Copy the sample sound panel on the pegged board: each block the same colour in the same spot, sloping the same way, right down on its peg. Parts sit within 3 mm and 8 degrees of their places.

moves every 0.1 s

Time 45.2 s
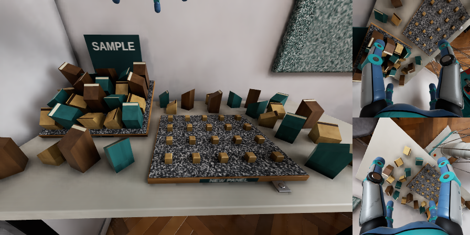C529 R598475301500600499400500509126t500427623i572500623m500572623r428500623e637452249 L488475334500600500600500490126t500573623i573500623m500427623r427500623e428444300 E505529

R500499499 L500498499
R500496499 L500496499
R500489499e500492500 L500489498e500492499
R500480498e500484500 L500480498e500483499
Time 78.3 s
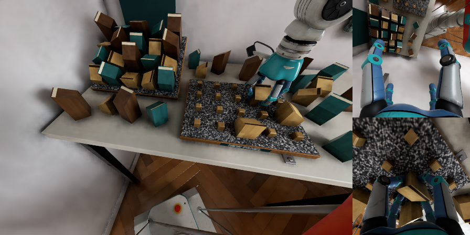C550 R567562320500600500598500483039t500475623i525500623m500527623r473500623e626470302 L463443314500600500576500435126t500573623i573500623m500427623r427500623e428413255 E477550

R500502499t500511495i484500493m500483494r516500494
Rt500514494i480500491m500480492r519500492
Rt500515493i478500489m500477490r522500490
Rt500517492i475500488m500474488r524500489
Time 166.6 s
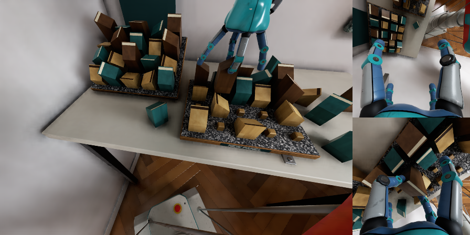C550 R537540324500600500483500401038t500475622i575500622m500526622r422500621e608471317 L463443314500600500576500435126t500573623i573500623m500427623r427500623e428413255 E477550

R500510500
R500503500
R500500499
hold
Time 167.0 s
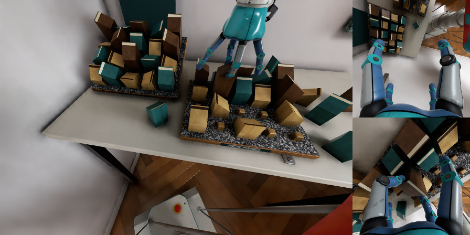C550 R537542324500600500483500401038t500475622i575500622m500526622r422500621e607473317 L463443314500600500576500435126t500573623i573500623m500427623r427500623e428413255 E477550

hold
hold
R500502500
R500506500
R500508499
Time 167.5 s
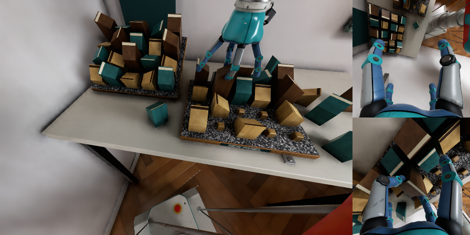C550 R537544325500600500483500401038t500475622i575500622m500526622r422500621e607474317 L463443314500600500576500435126t500573623i573500623m500427623r427500623e428413255 E477550

R500508499
R500509499
R501509500
R501507500
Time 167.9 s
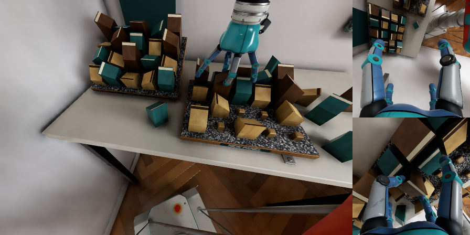C550 R537548325500600500483500401038t500475622i575500622m500526622r422500621e607477317 L463443314500600500576500435126t500573623i573500623m500427623r427500623e428413255 E477550

R500505499
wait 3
Rt500518492m500474488
R500499499t500506498m500491497
Rt500499500m500501500
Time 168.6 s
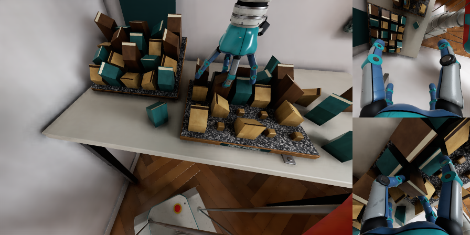C550 R537549325500600500483500401039t500474622i575500622m500526622r422500621e607477317 L463443314500600500576500435126t500573623i573500623m500427623r427500623e428413255 E477550

R500496499t500498500m500502500
R500488499t500497500m500503500
R502478500t500497500m500503500
R509469505500499500500
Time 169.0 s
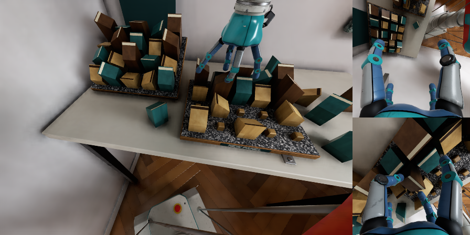C550 R537543325500600500483500401046t500470623i575500622m500530622r422500621e607475317 L463443314500600500576500435126t500573623i573500623m500427623r427500623e428413255 E477550

R518468511t500498500i507500497m500503500r494500496
R533478520500499500500t500498500i513500493r490500494
R545491528500498500500t500498500i514500492r489500493
R552498534500498500500i511500493m500502501r489500493e527483478
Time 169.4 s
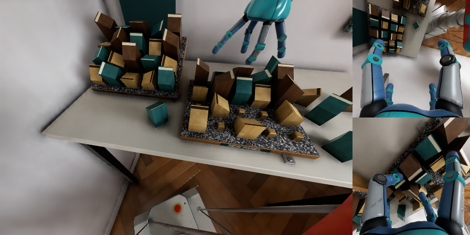C550 R553536335500600500485500401050t500468623i587500616m500532622r413500616e617466311 L463443314500600500576500435126t500573623i573500623m500427623r427500623e428413255 E477550

R555499535500498500500t500498501i509500493r490500493e524484479
R556498536500498500500i507500494r492500494e520487481
R556499536500498499500e514492486
R555499536500498499500i504500497e509494490
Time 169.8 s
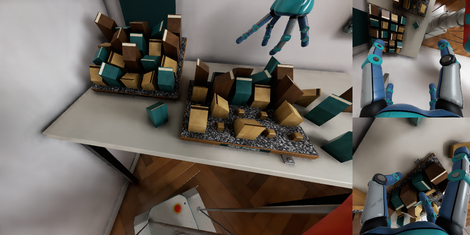C550 R576537351500600500488500401054t500466623i595500610m500533623r405500610e625461303 L463444314500600500576500435126t500573623i573500623m500427623r427500623e427413255 E477550

R556500535500498500500
R554502536501498500500r499500499
R554507535501498500500
R544520528500498500500
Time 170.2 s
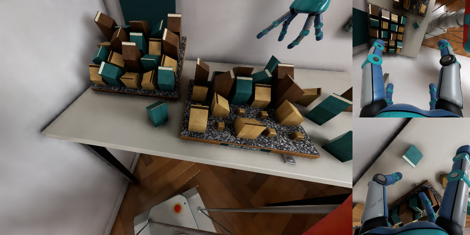C550 R600538366500600500491500400054t500466624i597500608m500533623r404500609e627462302 L463443314500600500576500435126t500573623i573500623m500427623r427500623e428413255 E477550

R534531522
R519530513
R508522505
R502511500
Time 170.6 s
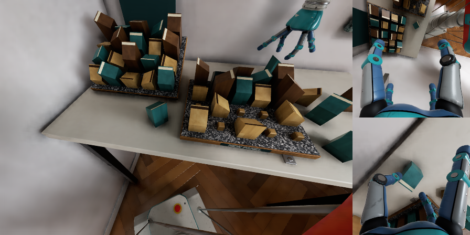C550 R607550371500600499491499400054t500466624i596500608m500533623r404500608e623470305 L463443314500600500576500435126t500573623i573500623m500427623r427500623e428413255 E477550

R501504499
R500500499
hold
R500499499
hold
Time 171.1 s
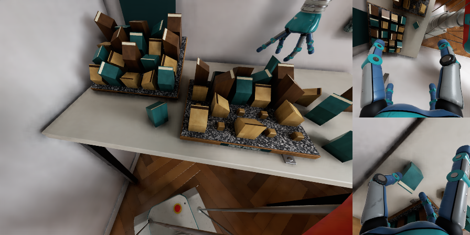C550 R607551371500600500491500400054t500466624i596500608m500533623r404500608e623470305 L463443314500600500576500435126t500573623i573500623m500427623r427500623e428413255 E477550

hold
R499505500500498500500
R499511501
R499514500
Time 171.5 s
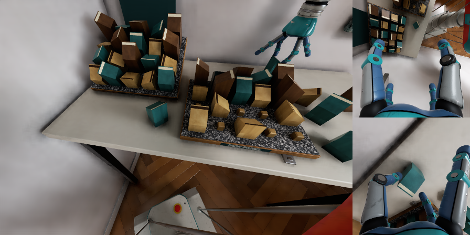C550 R607554371500600500493500400054t500466624i596500608m500533623r404500608e622472306 L463443314500600500576500435126t500573623i573500623m500427623r427500623e428413255 E477550

R500513500
R500508499
R500502499
hold
hold
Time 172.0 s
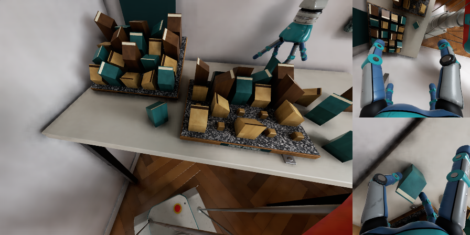C550 R607558371500600500493500400054t500466624i596500608m500533623r404500608e621474307 L463443314500600500576500435126t500573623i573500623m500427623r427500623e428413255 E477550

Rt500506500m500494500
R500499499
R500500499t500506500
hold
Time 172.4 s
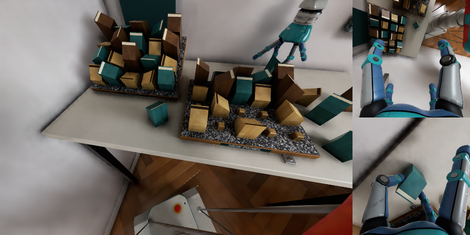C550 R606558371500600500493500400043t500472624i596500608m500528623r404500608e621474307 L463443314500600500576500435126t500573623i573500623m500427623r427500623e428413255 E477550

Rt500509497i499500501m500488496r502500501
Rt500517493i496500503m500477490r504500504
Rt500522489i494500505m500470484r505500504
R500495499500499500500t500519491m500473486r505500504
R495486496500494500500i495500504m500473487r505500504
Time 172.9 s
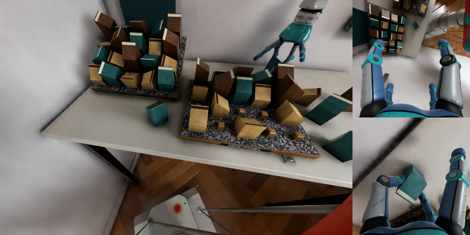C550 R606557371500600499495499400038t500475623i591500613m500526623r409500613e621474307 L463443314500600500576500435126t500573623i573500623m500427623r427500623e428413255 E477550

R489473492501488500500t500518492i495500504r505500504
R478458484501478500500i494500504m500474487r506500504
R469447477500469500500i494500504r506500504
R464444473500463500500i495500503r506500504
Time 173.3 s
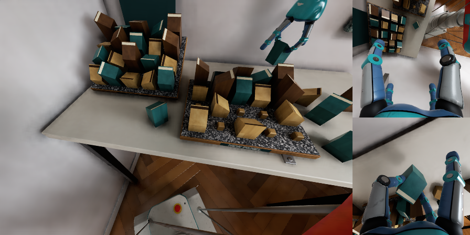C550 R595539364500600500531500405038t500475623i585500617m500526623r415500617e626464303 L463443314500600500576500435126t500573623i573500623m500427623r427500623e428413255 E477550

R462449472500461499500i495500503r506500503
R461466472499460499500
R459482472499460500500i496500502r503500502
R459492472499460500500i497500502r504500502
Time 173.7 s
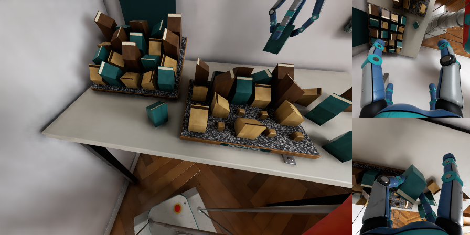C550 R578527352500600500579500439038t500475623i580500620m500526623r420500620e628457300 L463443314500600500576500435126t500573623i573500623m500427623r427500623e428413255 E477550

R461497473500460500500
R461499473500460500500i497500501r502500501e491503510
R460499472500460500500i499500500r502500501e487502513
R460498472499461500500e485506515
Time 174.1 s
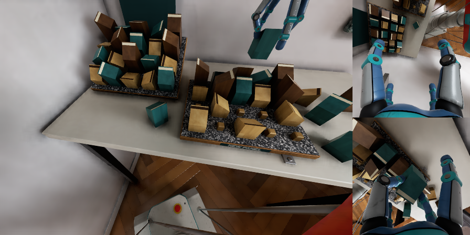C550 R561527340500600500600500494038t500475623i578500621m500526623r423500621e624459304 L463443314500600500576500435126t500573623i573500623m500427623r427500623e428413255 E477550

R460498472499461500500i498500500e484510516
R460499473500460500500e479509518
R461499473500460500500e476509519
R461498472500460500500
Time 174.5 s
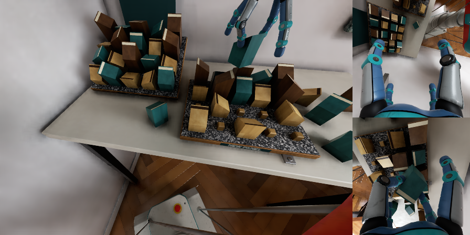C550 R544527329500600500586500551038t500475623i575500621m500526623r424500622e615463312 L463443314500600500576500435126t500573623i573500623m500427623r427500623e428413255 E477550

R460498472500460500500
R460499472500461500500
R460500473500461500500
R464508475500464500500
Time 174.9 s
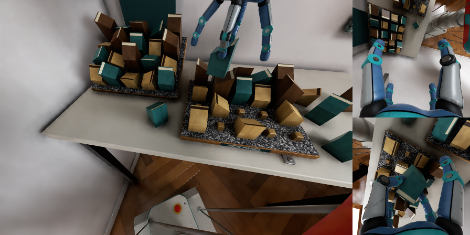C550 R527527317500600500543500590038t500475623i575500621m500526623r424500622e601468320 L463443314500600500576500435126t500573623i573500623m500427623r427500623e428413255 E477550

R470518478500469500500
R480532485500479500500
R489541492500489500500
R496535497
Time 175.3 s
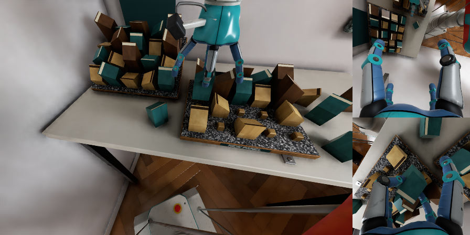C550 R519542312500600500517500599038t500475623i575500621m500526623r424500622e590477323 L463443314500600500576500435126t500573623i573500623m500427623r427500623e428413255 E477550

R499523499
R500511499
R500503499
R501500499
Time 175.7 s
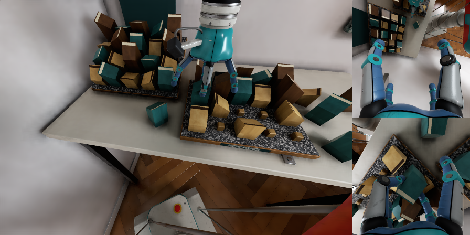C550 R519547312500600500517500598038t500475623i575500621m500526623r424500622e590481323 L463443314500600500576500435126t500573623i573500623m500427623r427500623e428413255 E477550

hold
hold
hold
R501502499500499500500
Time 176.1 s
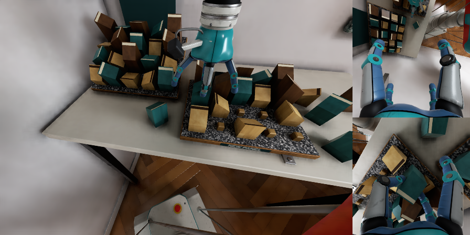C550 R519547312500600500517500598038t500475623i575500621m500526623r424500622e590481323 L463443314500600500576500435126t500573623i573500623m500427623r427500623e428413255 E477550

R502506498
R501508498
R501508499
R500509500
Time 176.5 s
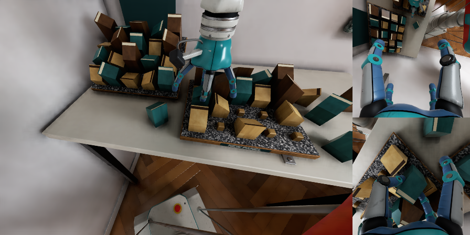C550 R520551311500600500517500599038t500475623i575500621m500526623r424500622e590483322 L463443314500600500576500435126t500573623i573500623m500427623r427500623e428413255 E477550

R500509500
R500508499
R501505499
R501502500
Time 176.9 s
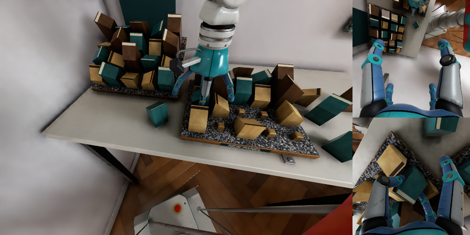C550 R520554312500600500516500599038t500475622i575500621m500526622r424500622e590485322 L463443314500600500576500435126t500573623i573500623m500427623r427500623e428413255 E477550

hold
hold
R501501499500500500500t500513495m500479491
R501500499t500505499m500492498
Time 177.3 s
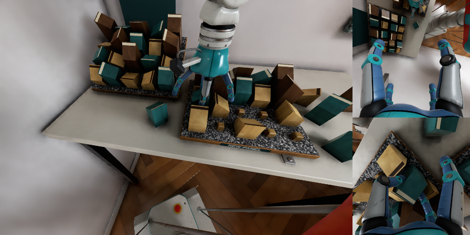C550 R520554312500600500516500599039t500475623i575500621m500527623r424500622e590485322 L463443314500600500576500435126t500573623i573500623m500427623r427500623e428413255 E477550

R501499499t500499500m500501500
R500497499t500498500m500502500
R499488499t500497500m500503500
R496479497500501500500t500496500m500503500
R484478492500504500500t500495500i509500496m500504500r490500495
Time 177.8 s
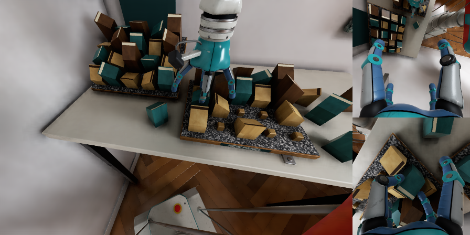C550 R519550311500600500517501599045t500471623i575500621m500530623r424500622e589483322 L463443314500600500576500435126t500573623i573500623m500427623r427500623e428413255 E477550

R469482487500507500500i515500492r488500493
R453489480500510500500r489500493
R443495476500513500500t500499500i511500492r489500492
R438498473500514500500i508500494r489500492
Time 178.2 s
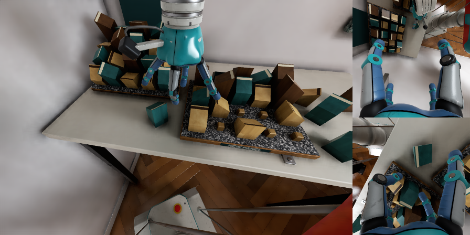C550 R500545304500600499531501595052t500467623i589500614m500533623r414500617e570486324 L463443314500600500576500435126t500573623i573500623m500427623r427500623e428413255 E477550

R438499473500514500500i506500495
R439499474501513500500
R444499476501512501500i502500498
R459501482500509501500
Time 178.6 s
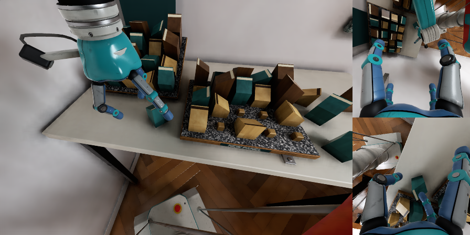C550 R475545293501600500549500587052t500467623i595500609m500533623r405500609e542489319 L463443314500600500576500435126t500573623i573500623m500427623r427500623e428413255 E477550

R475502488500506501500
R489501494
hold
R500498500
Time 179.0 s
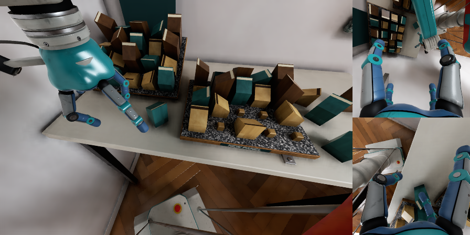C550 R468546290500600500553500584052t500467623i596500608m500533623r404500609e535489315 L463443314500600500576500435126t500573623i573500623m500427623r427500623e428413255 E477550

R500498500500500500500
hold
hold
R501499499
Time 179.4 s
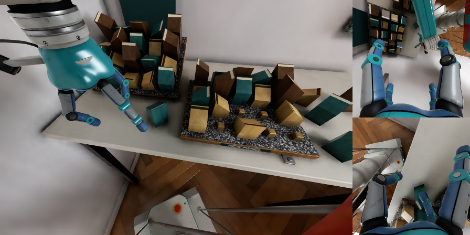C550 R467546290500600500554500584052t500467623i596500608m500533623r404500609e535489315 L463443314500600500576500435126t500573623i573500623m500427623r427500623e428413255 E477550

B497500492
B493500477
B489500459
R502498498 L503498497 B486499445
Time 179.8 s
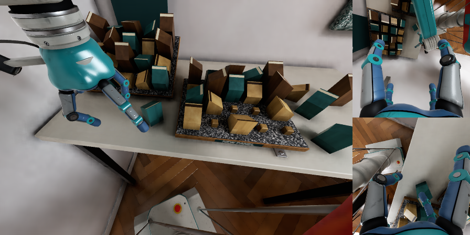C550 R468546290500600500554500584052t500467623i596500608m500533623r404500609e535489315 L463443314500600500576500435126t500573623i573500623m500427623r427500623e428413255 E477550

L502498499 B483498434
R501499501 L501499501 B481496427
B481495422
B482493419
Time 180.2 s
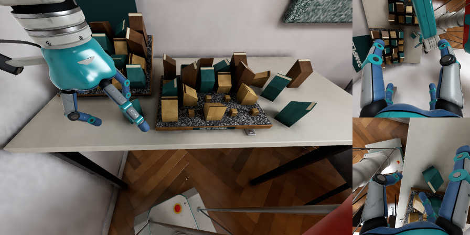C550 R468546290500600500554500584052t500467623i596500608m500533623r404500609e536489316 L463443315500600500576500435126t500573623i573500623m500427623r427500623e428413255 E477550

B485491426
B488489438
B491487457
R499499499
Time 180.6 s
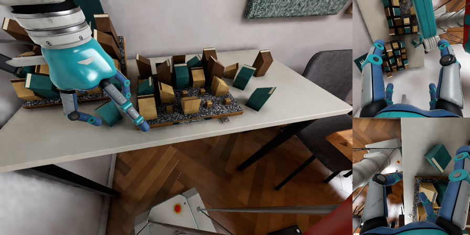C550 R468546290500600500553500584052t500467623i596500608m500533623r404500609e536489316 L463443315500600500576500435126t500573623i573500623m500427623r427500623e428413255 E477550

hold
R499499499 L499499498
R500498498
hold
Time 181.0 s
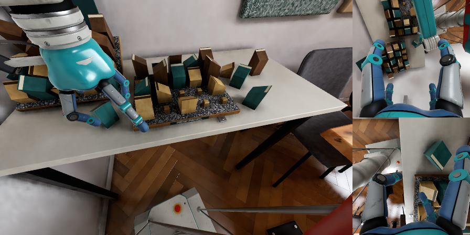C550 R468546290500600500553500584052t500467623i596500608m500533623r404500609e535489316 L463443314500600500576500435126t500573623i573500623m500427623r427500623e428413255 E477550

L500498500
hold
hold
hold
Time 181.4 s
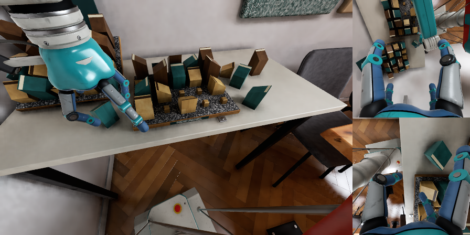C550 R468546290500600500553500585052t500467623i596500608m500533623r404500609e535489315 L463443314500600500576500435126t500573623i573500623m500427623r427500623e428413255 E477550

R495499504 B500500500
R487499511
R475502522
R468504526
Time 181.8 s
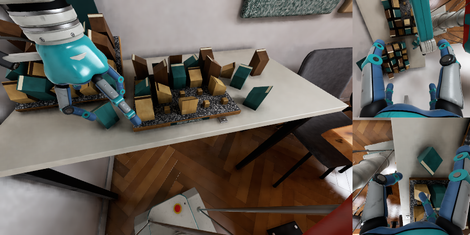C550 R462547295500600500554500584052t500467623i596500608m500533623r404500609e532488313 L463443315500600500576500435126t500573623i573500623m500427623r427500623e428413254 E477550

R469505525
R475507521
R485507513
R494504505
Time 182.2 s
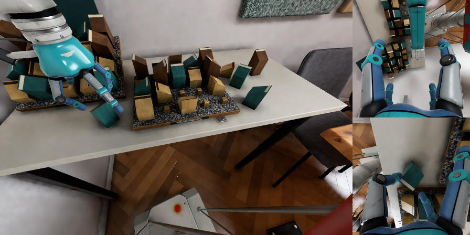C550 R451550304501600500554500584052t500467623i596500608m500533623r404500609e523487308 L463443314500600500576500435126t500573623i573500623m500427623r427500623e428413255 E477550

R499502500
hold
R501500499
hold
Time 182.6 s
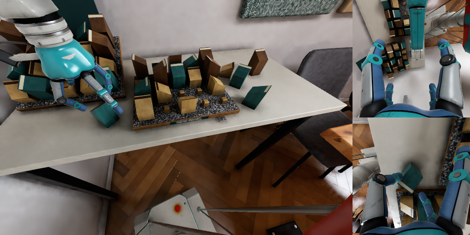C550 R451551305500600500553500585052t500467623i596500608m500533623r404500609e523487308 L463443314500600500576500435126t500573623i573500623m500427623r427500623e428413255 E477550

hold
R500499499
hold
hold
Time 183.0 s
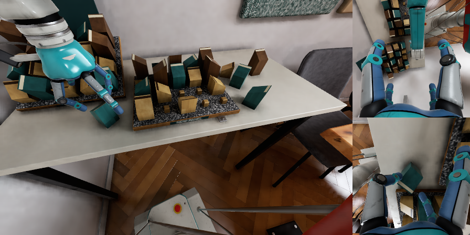C550 R451551305500600500553500584052t500467623i596500608m500533623r404500609e522487308 L463443314500600500576500435126t500573623i573500623m500427623r427500623e428413255 E477550

R501505498500499500500
R501510497
R501513497
R500513499
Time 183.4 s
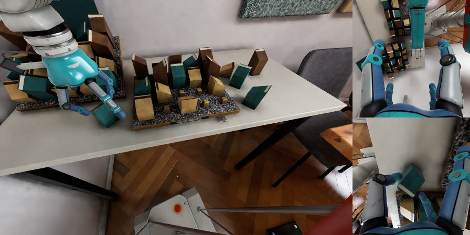C550 R451555304500600500553500585052t500467623i596500608m500533623r404500609e522489307 L463443314500600500576500435126t500573623i573500623m500427623r427500623e428413255 E477550

R500508500
hold
hold
R500499499t500504500m500496500
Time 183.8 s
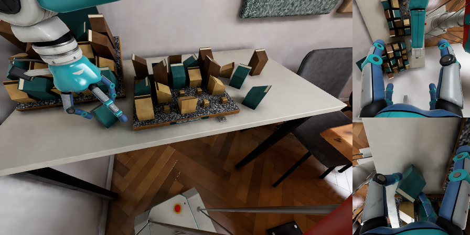C550 R451558304500600500553500585052t500467623i596500608m500533623r404500609e522490306 L463443314500600500576500435126t500573623i573500623m500427623r427500623e428413255 E477550

R500500499t500505500m500495500
hold
Rt500505500m500495500
R501499499t500502500m500498500
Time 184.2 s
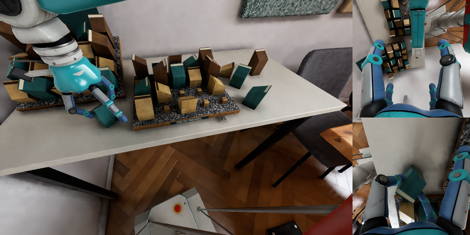C550 R451558304500600500553500585043t500472623i596500608m500529623r404500609e522491306 L463443314500600500576500435126t500573623i573500623m500427623r427500623e428413255 E477550

Rt500509497i498500502m500487496r501500501
Rt500519491i496500503m500472486r504500503
R501496500500501500500t500527485i495500504m500462476r505500504
R504485500500505500500t500524487i495500504m500466479r505500504
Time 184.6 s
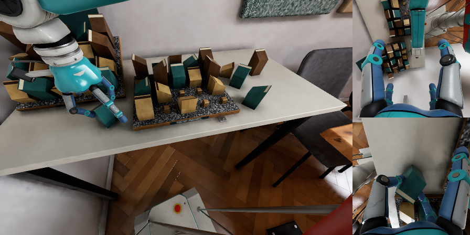C550 R451558304500600500553500585038t500475622i593500611m500526622r407500611e522491306 L463443314500600500576500435126t500573623i573500623m500427623r427500623e428413255 E477550

R508473500500512500500i495500504m500467481r505500504
R515457501500523500500t500523489i495500504m500468482r505500504
R520448502500532500500i494500504r506500504e520485519
R524450503500538500500i494500504r506500504
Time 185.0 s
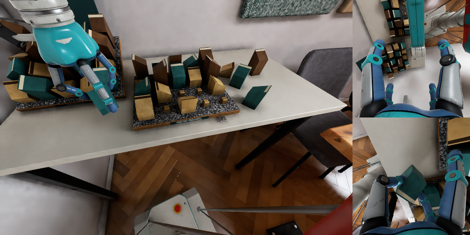C550 R457542305500600500576500564038t500475622i588500615m500526622r412500615e529485313 L463443314500600500576500435126t500573623i573500623m500427623r427500623e428413255 E477550

R526461502500540500500i494500504r506500504
R526477502500541500500t500522489i494500503r506500503
R526492503500541500500i494500503m500469483r506500503
R526499503500541500500i495500503r506500503
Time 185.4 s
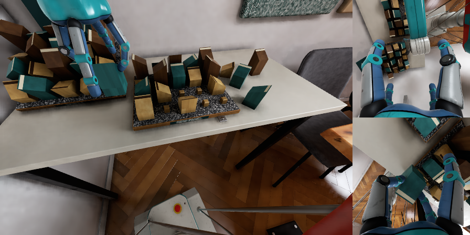C550 R468531306500600500599500510038t500475622i580500619m500526622r420500619e539483319 L463443314500600500576500435126t500573623i573500623m500427623r427500623e428413255 E477550

R527499503500541500500t500521490i495500502m500470484r505500503
R526498503500542500500i496500502e524501508
R526499503500541500500e524500507
R526499503500541500500e524504505
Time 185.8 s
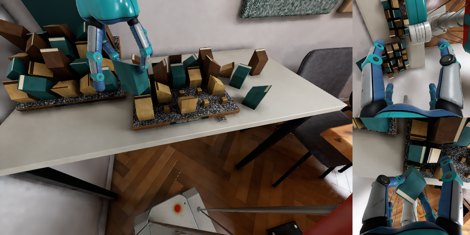C550 R479531308500600500587500452038t500475622i576500622m500526622r424500622e549485322 L463443314500600500576500435126t500573623i573500623m500427623r427500623e428413255 E477550

R526499503500541500500e525499506
R526501503500541500500e525496506
R524507502500539500500e524503503
R520520502500533500500
